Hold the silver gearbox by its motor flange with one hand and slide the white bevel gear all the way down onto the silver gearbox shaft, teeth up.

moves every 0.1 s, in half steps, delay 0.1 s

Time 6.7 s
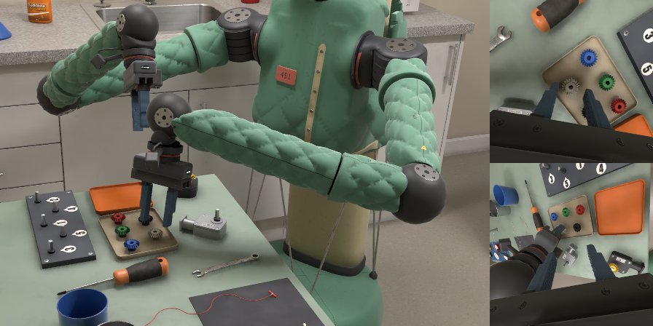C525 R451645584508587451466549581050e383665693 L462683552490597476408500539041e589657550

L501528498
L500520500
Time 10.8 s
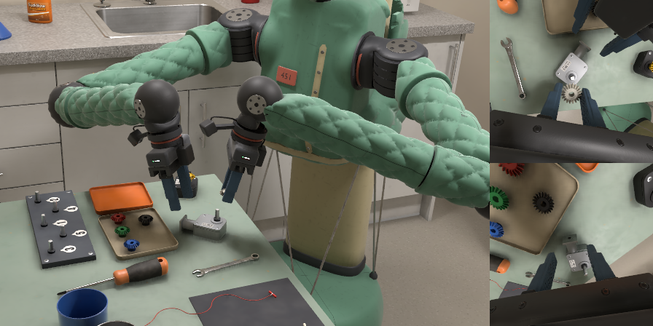C525 R474677565524597491535500594050e396664670 L497671562474597498493500600030e630653551

hold
hold
R498496503 L498496503
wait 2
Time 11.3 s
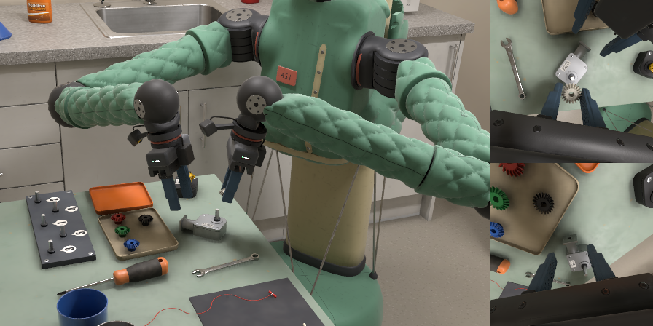C525 R474677565524597491535500594050e396664670 L496671562474597498493500600030e630653551

L499496504
hold
R500498503
R500504503
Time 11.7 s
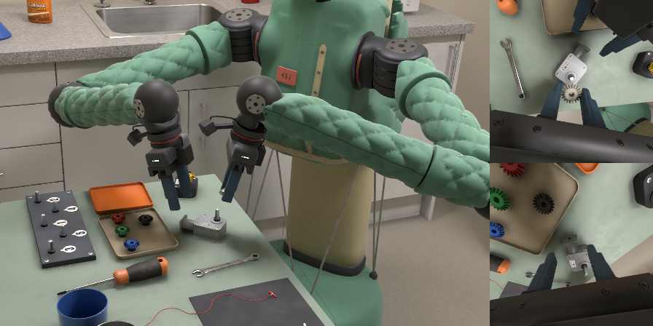C525 R474677565524597491535500594050e396664670 L496671563474597498493500600030e630653551

R500512503
R502526501
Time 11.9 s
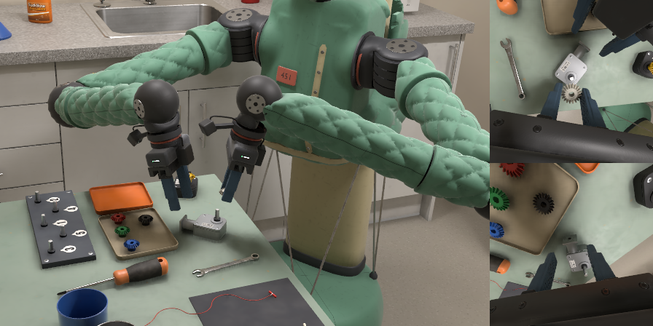C525 R474677565524597491535500594050e396664670 L496671563474597498493500600030e630653551

R503538500
R506544499
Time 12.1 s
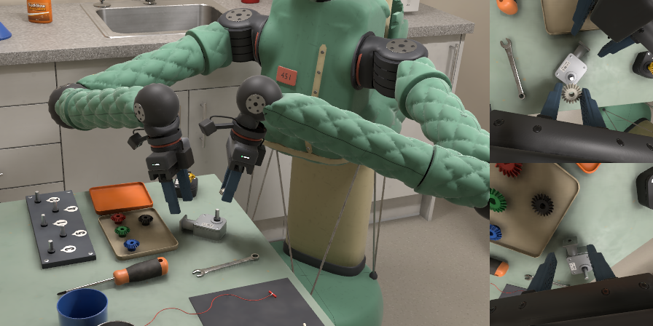C525 R474680565524597491535500594050e396665670 L496671563474597498493500600030e630653551

R506540499
R506528499
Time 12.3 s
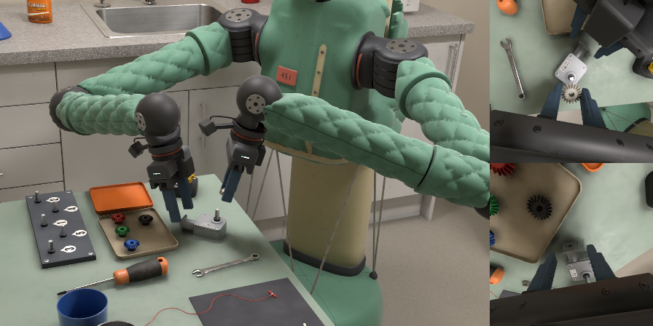C525 R475685564524597491535500594050e397667671 L496671563474597498493500600030e630653551

R504518501
hold
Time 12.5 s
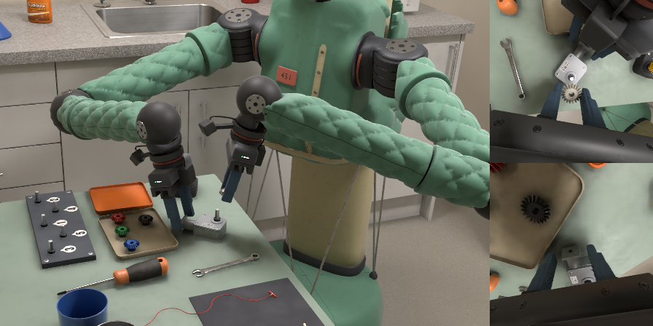C525 R475688564524597491535500594050e397669671 L496671563474597498493500600030e630653551

hold
hold
